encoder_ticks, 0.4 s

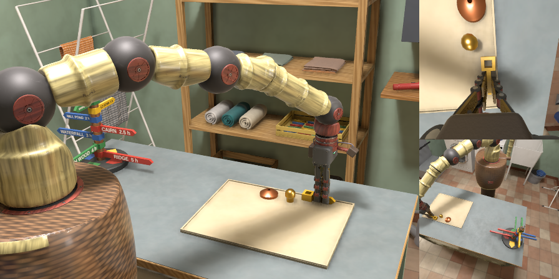R joints 47 82 11 30 0 58 -118, 592 -601 851, 0 0 -100, 94 -33 0, 9. Torso joints 402. Base. Camera -776 -513 1619, 90 17 -39, 17 -99 -4
2583,2976,2169,2384,2050,2708,708,9,402,0,0,2048

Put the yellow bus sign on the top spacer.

2583,2973,2169,2385,2050,2710,708,0,402,0,0,2048
